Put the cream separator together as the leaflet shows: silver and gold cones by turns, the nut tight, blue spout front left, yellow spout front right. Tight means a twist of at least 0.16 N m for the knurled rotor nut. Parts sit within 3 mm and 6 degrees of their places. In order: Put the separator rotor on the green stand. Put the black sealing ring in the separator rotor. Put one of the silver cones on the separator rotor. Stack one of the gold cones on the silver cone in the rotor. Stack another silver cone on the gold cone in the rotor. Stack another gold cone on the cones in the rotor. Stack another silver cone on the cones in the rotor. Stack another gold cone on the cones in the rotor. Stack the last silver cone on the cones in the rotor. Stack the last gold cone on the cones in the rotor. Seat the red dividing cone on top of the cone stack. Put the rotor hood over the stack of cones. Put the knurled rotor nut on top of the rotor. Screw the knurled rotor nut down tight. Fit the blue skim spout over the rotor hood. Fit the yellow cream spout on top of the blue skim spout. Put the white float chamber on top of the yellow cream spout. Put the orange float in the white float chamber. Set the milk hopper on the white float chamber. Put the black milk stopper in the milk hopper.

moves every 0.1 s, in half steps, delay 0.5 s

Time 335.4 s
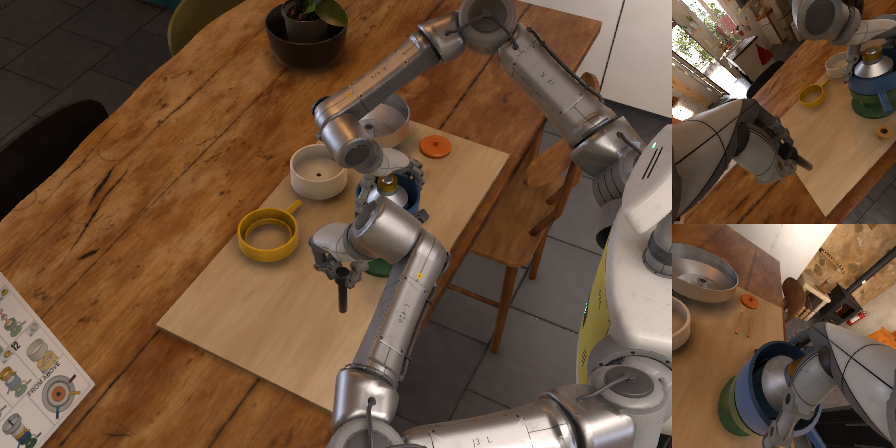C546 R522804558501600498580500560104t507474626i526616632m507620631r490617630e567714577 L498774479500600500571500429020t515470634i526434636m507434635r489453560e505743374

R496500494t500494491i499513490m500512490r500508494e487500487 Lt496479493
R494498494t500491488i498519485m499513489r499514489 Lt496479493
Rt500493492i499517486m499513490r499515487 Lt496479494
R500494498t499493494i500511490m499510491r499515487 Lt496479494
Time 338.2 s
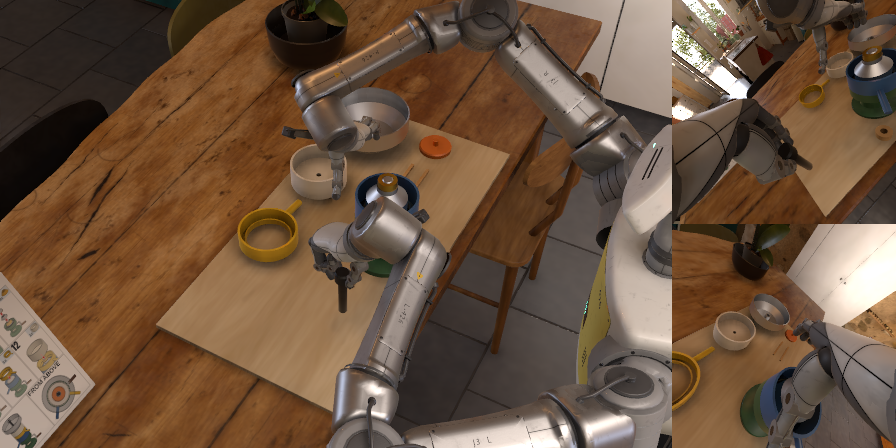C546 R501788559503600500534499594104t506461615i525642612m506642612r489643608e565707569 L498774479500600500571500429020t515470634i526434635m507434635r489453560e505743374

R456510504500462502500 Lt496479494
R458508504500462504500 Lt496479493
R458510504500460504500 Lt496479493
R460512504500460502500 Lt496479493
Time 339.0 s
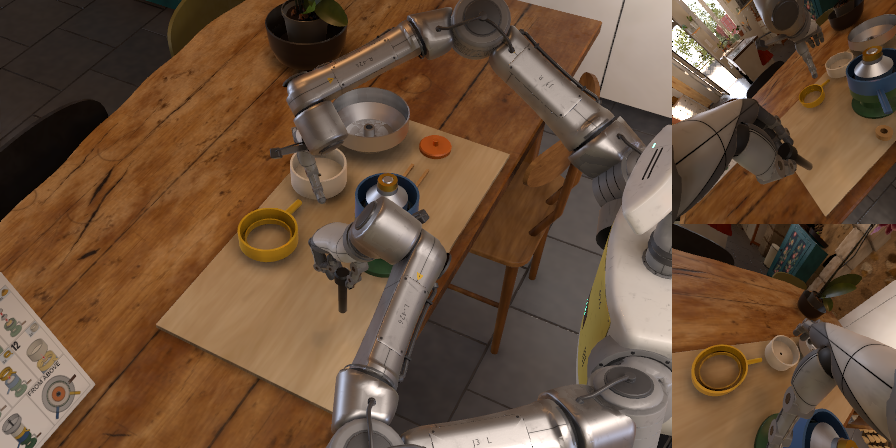C546 R482792561502600500478500598104t506461615i525642612m506642612r489643608e562710568 L498774479500600500571500429020t515470634i526434635m507434635r489453560e505743374

R470526503500464502500 Lt496479494
R468534503498468502500 Lt496479493
R464552502498470502500 Lt496479493
R462578504500472504500 Lt496479493
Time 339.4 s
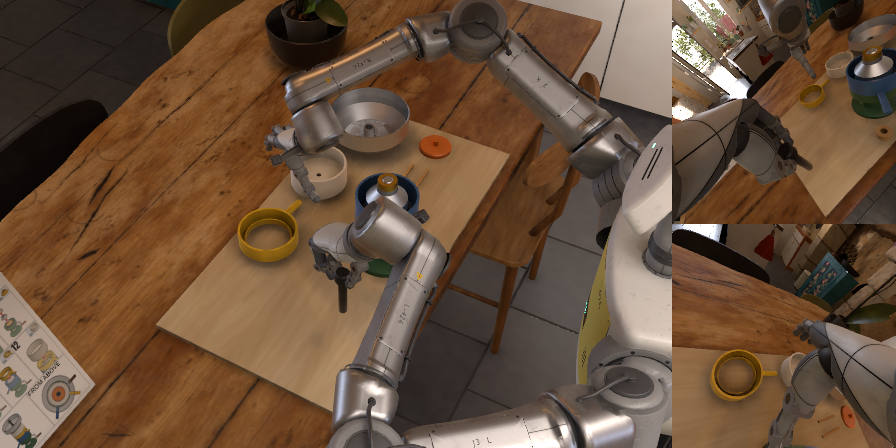C546 R473795562502600500451501587104t506461615i525642612m506642612r489643608e561714570 L498774479500600500571500429020t515470634i526433635m507434635r489453560e505743374

R466598502500472504500 Lt496479493
R476608501498472502500e472572501 Lt496479493
R484600501498476502500e476568499 Lt496479493
R490578500500482504500 Lt496479494
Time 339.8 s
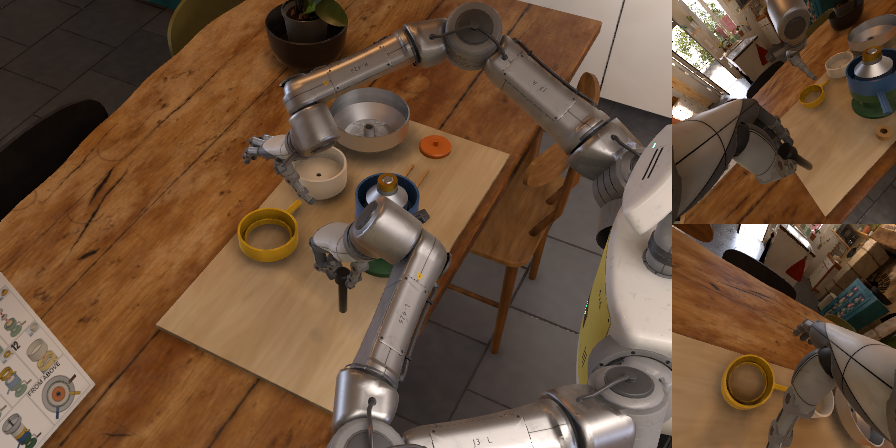C546 R466802562501600500430501572104t506461615i525642612m506642612r489643608e561719573 L498774479500600500571500429020t515470634i526434635m507434635r489453560e505743374

R494550500500488504500 Lt496479494
R498524498 Lt496479494
R502508498 Lt496479493
Lt496479493
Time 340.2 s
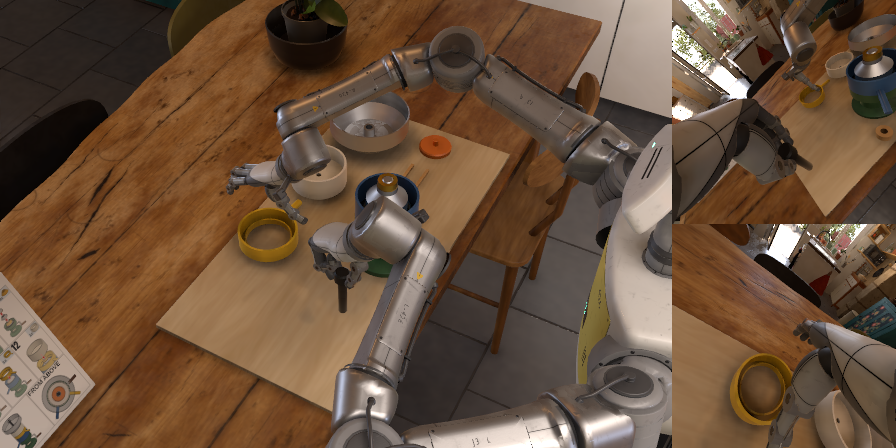C546 R459823563502600500417502556104t506461615i525642612m506642612r489643608e555732574 L498774479500600500571500429020t515470634i526433635m507434635r489453560e505743374

Lt496479493
Lt496479493
Lt496479493
R502504500 Lt496479493
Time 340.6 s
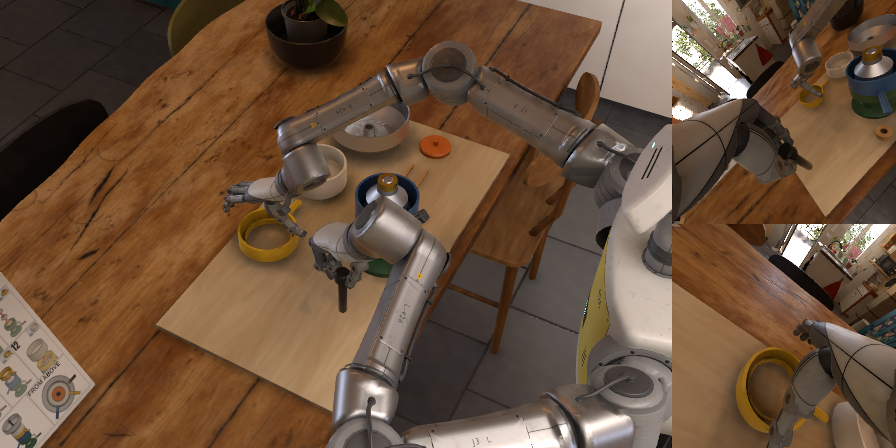C546 R457832563500600500413501550104t506461615i525642612m506642612r489643608e553740574 L498774479500600500571500429020t515470634i526434635m507434635r489453560e505743374

R502518500 Lt496479494
R504530500502500500500 Lt496479494
R504530500 Lt496479493
R502522500 Lt496479493
R502510498 Lt496479493
Lt496479493
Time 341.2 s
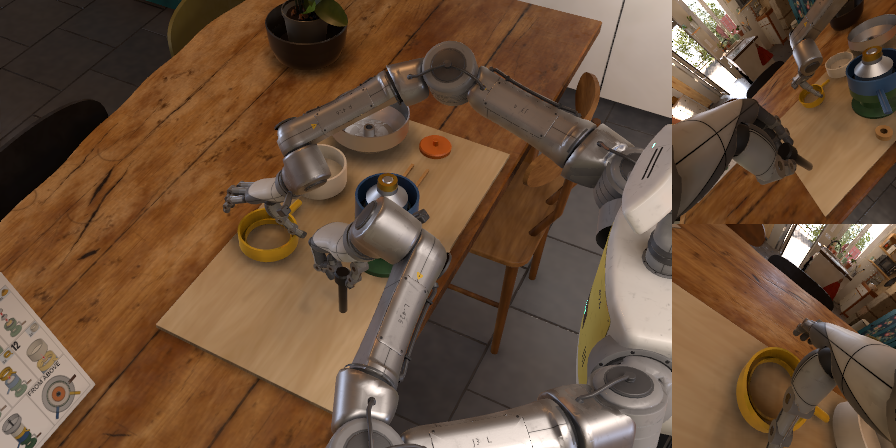C546 R457833563500600499413500550104t506461615i525642612m506642612r489643608e553740574 L498774479500600500571500429020t515470634i526433635m507434635r489453560e505743374

Lt496479493
Rt500502501i500498503m500497503r500497503 Lt496479494
Rt501506504i500494506m500494506r500494506 Lt496479494
Rt501508508i500491509m500491509r500491509 Lt496479494
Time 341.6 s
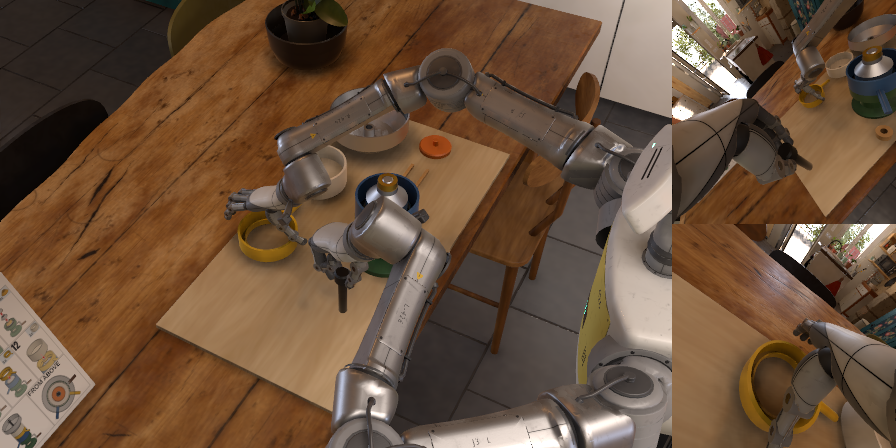C546 R457839563500600500413500550104t506461615i525642612m506642612r489643608e552744573 L498774479500600500571500429020t515470634i526434635m507434635r489453560e505743374

Rt501510509i500489509m500490509r500490509 Lt496479493
Rt501508507i500489509m500489509r500489509 Lt496479493
Rt500498499i500489508m500489508r500489508 Lt496479493
Rt500493493i500489508m500489508r500489508 Lt496479493
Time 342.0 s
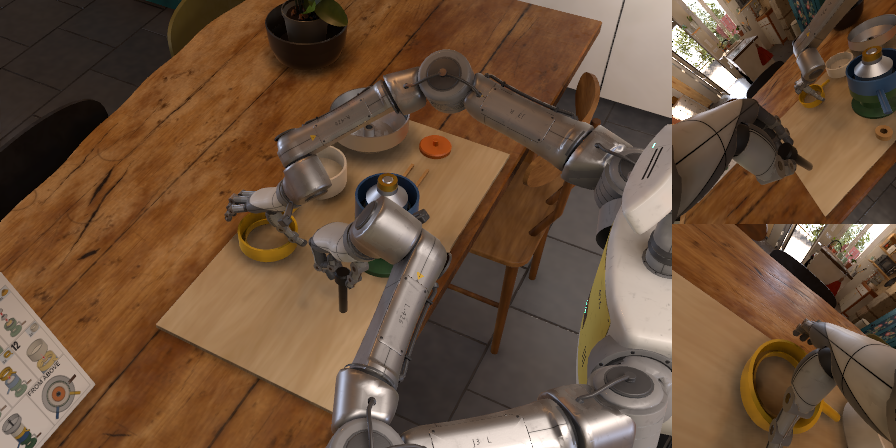C546 R457839563500600500413500550104t506462616i525641613m506641614r489641610e552744573 L498774479500600500571500429020t515470634i526434635m507434635r489453560e505743374

Ri500489507m500501499r500489507 Lt496479493
Ri500491505r500489506 Lt496479493
Rt500510507i500497500m500498500r500497501 Lt496479493
Rt500512509i500501498 Lt496479494
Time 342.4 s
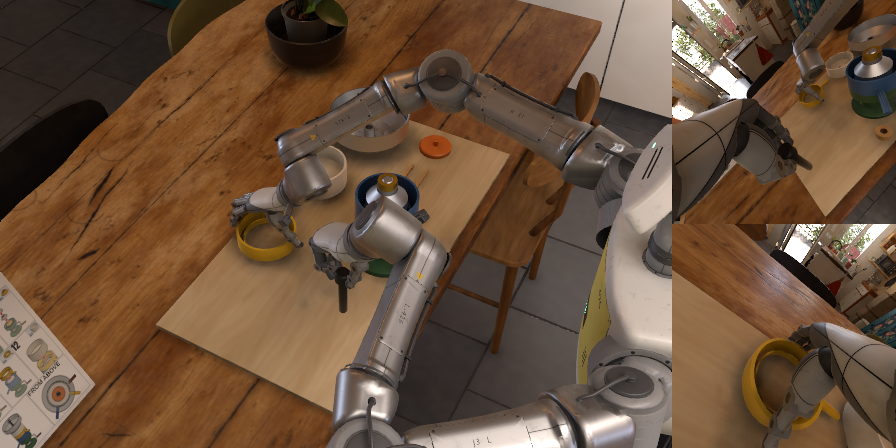C546 R457839563500600500413500550104t507472625i525628625m506628625r489628622e552744573 L498774479500600500571500429020t515470634i526434635m507434635r489453560e505743374

Rt500510506i500501498r500502499 Lt496479494
Rt498502501i500497501m500497502r500497501 Lt496479494
Rt498500500i500494502m500498501r500495502 Lt496479493
Rt498503501i499492503m500496502r500494502 Lt496479493
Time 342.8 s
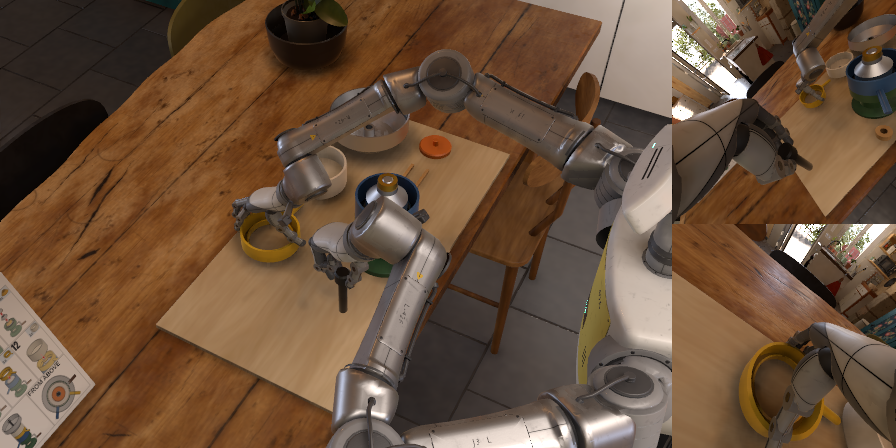C546 R457839563500600500413500550104t506464617i525618632m506627626r489615631e552744573 L498774479500600500571500429020t515470634i526433635m507434635r489453560e505743374

Rt497505502r500494502 Lt496479493
Rt497505502i499493503m500496501r500493502 Lt496479493
Rt497506502 Lt496479493
Rt497507502i500492503m501496501r501493502 Lt496479493
Rt496507503i500490503r501492502 Lt496479493
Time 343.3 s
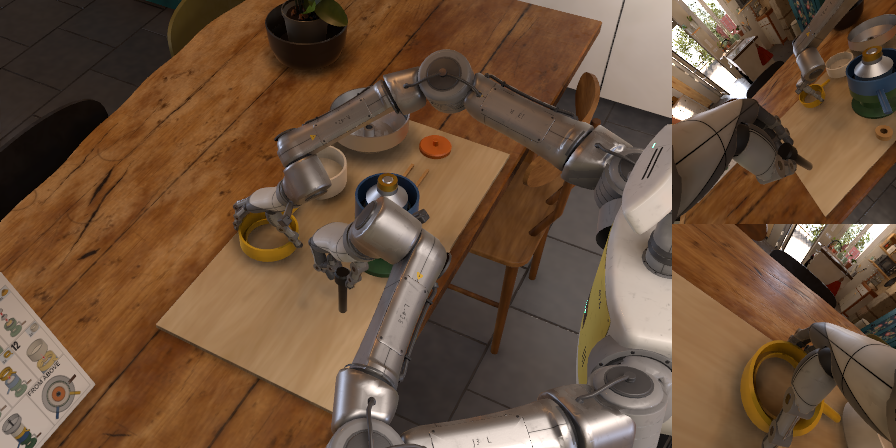C546 R457839563500600500413500550104t507472625i525618631m506621630r489617630e552744573 L498774479500600500571500429020t515470634i526434635m507434635r489453560e505743374

Rt496507503m500495501 Lt496479494
Rt496508503i499489503r500491502 Lt496479494
Rt496510504 Lt496479493
R502496498t495511504i499489503m500495501 Lt496479493
R502486498t495511504r501491502 Lt496479493
R502464498500502500500t495512504i499488503m500495501 Lt496479493
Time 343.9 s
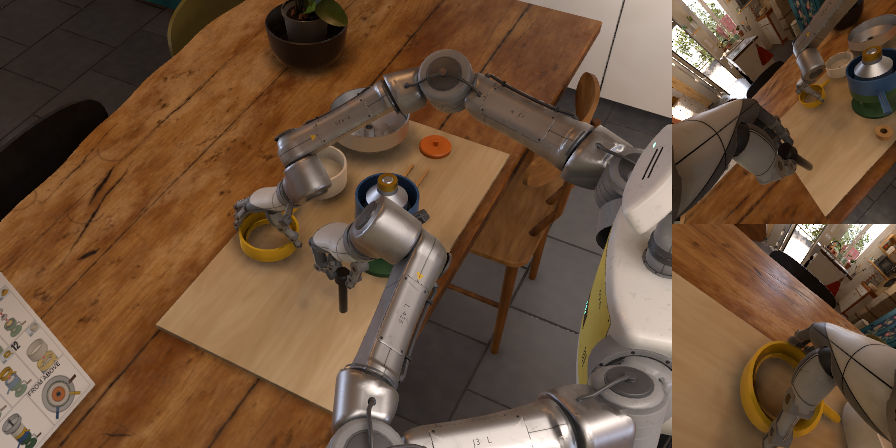C546 R457839563500600500413499550104t507473625i525617631m507620631r489616630e552744573 L498774479500600500571500429020t515470634i526433635m507434635r489453560e505743374

R502430498500506500500t495513504m500494501r501490502 Lt496479493
R504404498500510500500t494514505i499487504 Lt496479494
R504390500500512500500t494514505i499486504m500493501 Lt496479494
R502386498500512498500t494515505r500489503 Lt496479493
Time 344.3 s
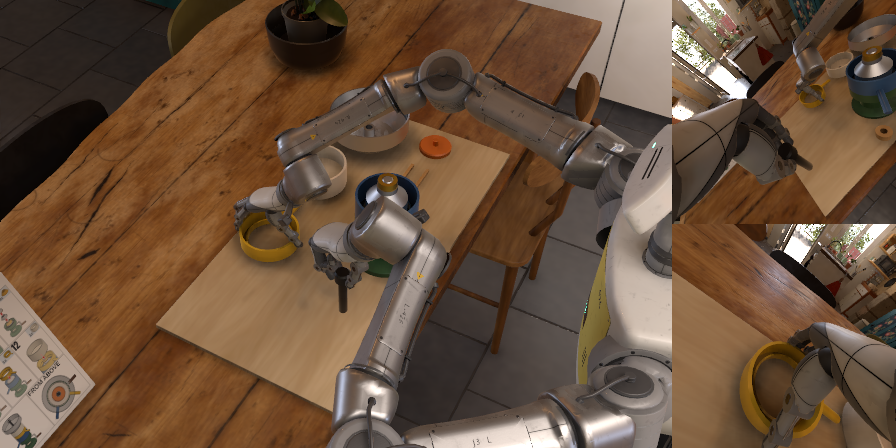C546 R457839563500600500413500550104t507472625i525616632m506619631r489615630e552744573 L498774479500600500571500429020t515470634i526434635m507434635r489453560e505743374

R500382498500514498500t494516505i498485503 Lt496479493i498510497
R506382496500514498500t494517505 Lt496479493
R518384497500514500500t494516505r501491502 Lt496479493
R536390494500518500500t494516505e524438491 Lt495479494
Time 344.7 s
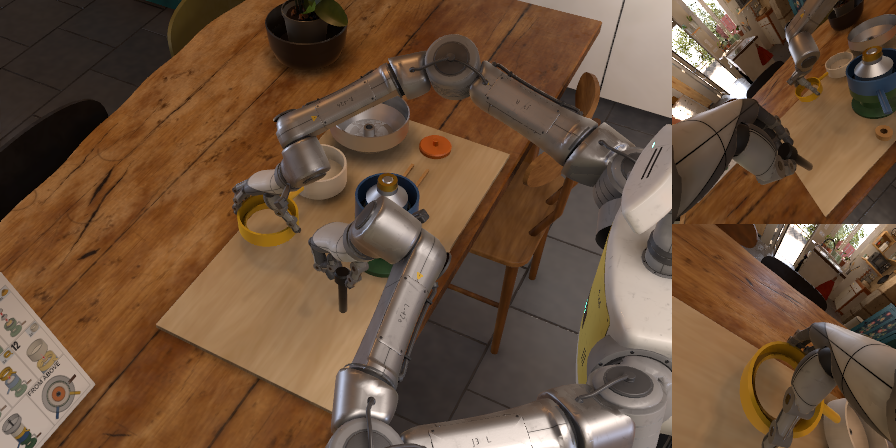C546 R457824563500600500416500554104t507473625i525615632m506619631r489615630e554737574 L498774479500600500571500429020t515470634i526434635m507434635r489453560e505743374

R560406491500524498500t494515505i499484504m500492501 Lt495479494
R583426488502528498500t494515505r501490502 Lt495479494
R601450485502530498500t494515505 Lt495479494
R609472483500530498500t494516506 Lt495479493
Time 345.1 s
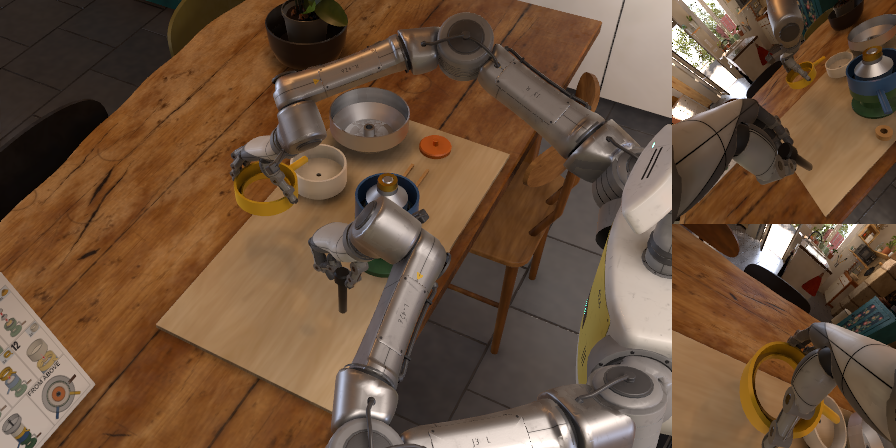C546 R458800563500600500422500562104t507474625i525615632m506619631r488615631e558725573 L498774479500600500571500429020t515469634i526433636m507434635r489453560e505743374

R615488483500530498500t494516506 Lt495479493
R615496483500528498500t494516506m500494502e546470512 Lt495479493
R615498483500528496500t494517506i498487503m500495501e544472510 Lt495479493
R615500483500528496500t494518506e542480512 Lt495479493
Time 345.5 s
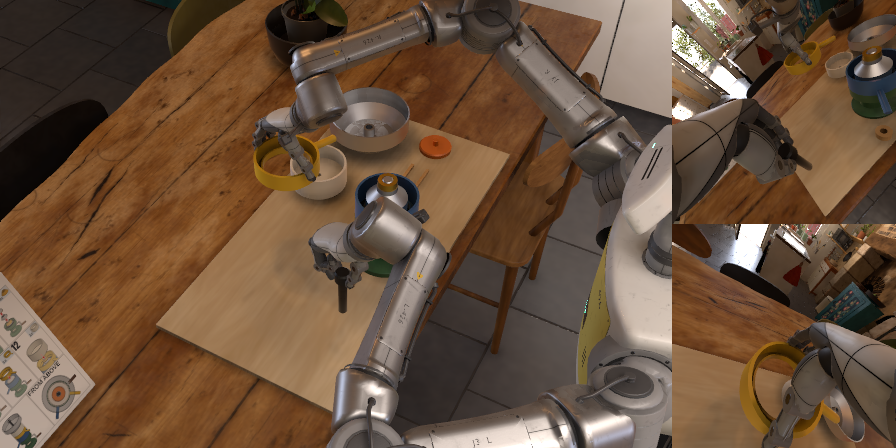C546 R472782561499600500434499575104t507473625i525615632m506619631r489615631e567711574 L498774479500600500571500429020t515470634i526433636m507434635r489453560e505743374

R615504483500530496500t494518506e538486512 Lt495479493
R601516487500528496500t494517506i499486504e526494509 Lt495479493
R566534491500520496500t494516506i499485504m500493501r501490502e500504504 Lt495479493
R532542493498512496500t494516505e482512499 Lt495479493
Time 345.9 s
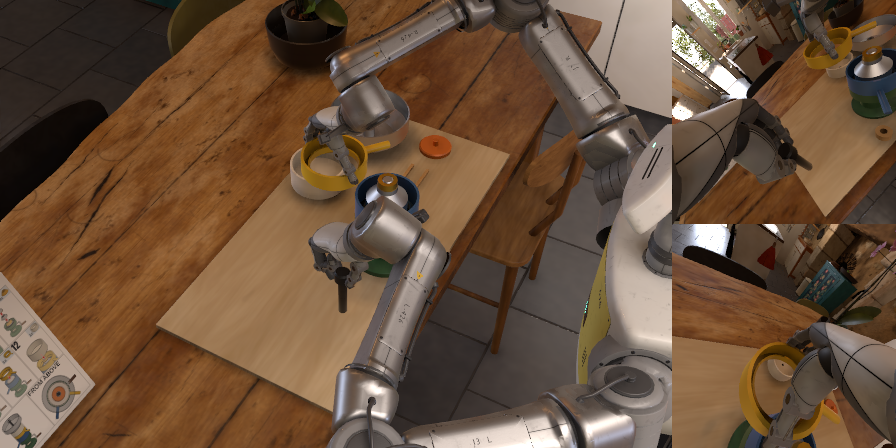C546 R496780559498600500452499588104t506471624i525614633m506618632r489614631e579702578 L498774479500600500571500429020t515469634i526433636m507434635r489453560e505743374

R512528497t494517506 Lt495479493
R504508498500502498500t494517506i498485503m501494501 Lt495479493
Rt494517506 Lt495480493
Rt494517506m500494501 Lt495480493
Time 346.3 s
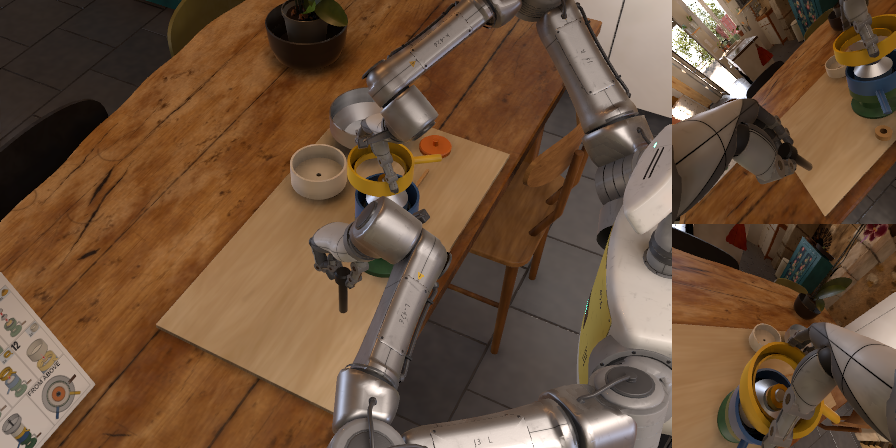C546 R517782556499600501470499595104t507472625i525615633m506618631r489614631e588699581 L499774479500600500571500429020t515469634i526433636m507434635r489453560e505743374

Rt494517506 Lt495479494
Rt494517506 Lt495479494
Rt494517506 Lt495479494
R502498498t494517506 Lt495479494
